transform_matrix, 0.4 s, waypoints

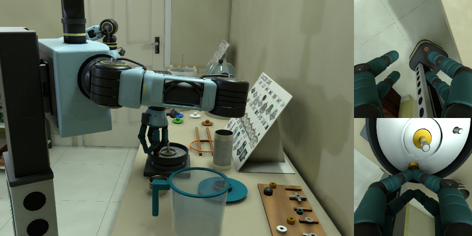R 258 -61 82, -13 -3 -99, 26 -96 -1, 0, tips 18 -5 130, 19 5 130, -19 6 130, -19 -4 130. L 288 392 215, 0 0 -100, 47 -88 1, 42, tips 18 29 131, 19 -29 131, -19 -29 131, -19 29 131. Base. Camera -199 -992 521, 48 82 -31, 87 -50 2
right matrix: 0.956 0.262 -0.134 0.258 0.261 -0.965 -0.031 -0.061 -0.137 -0.005 -0.991 0.082; gripper: 0.000; thumb: 0.018 -0.005 0.130; index: 0.019 0.005 0.130; middle: -0.019 0.006 0.130; ring: -0.019 -0.004 0.130
left matrix: 0.881 0.473 0.004 0.288 0.473 -0.881 -0.004 0.392 0.001 0.005 -1.000 0.215; gripper: 0.042; thumb: 0.018 0.029 0.131; index: 0.019 -0.029 0.131; middle: -0.019 -0.029 0.131; ring: -0.019 0.029 0.131
base: 0.000 0.000 0.000

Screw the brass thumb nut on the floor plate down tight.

right matrix: 0.621 -0.778 -0.092 0.266 -0.770 -0.628 0.114 -0.044 -0.147 0.000 -0.989 0.078; thumb: 0.019 0.007 0.125; index: 0.019 -0.012 0.122; middle: -0.019 -0.009 0.123; ring: -0.019 0.010 0.122
left matrix: 0.881 0.473 -0.004 0.288 0.473 -0.881 -0.015 0.392 -0.011 0.011 -1.000 0.215; gripper: 0.043; middle: -0.019 -0.030 0.131
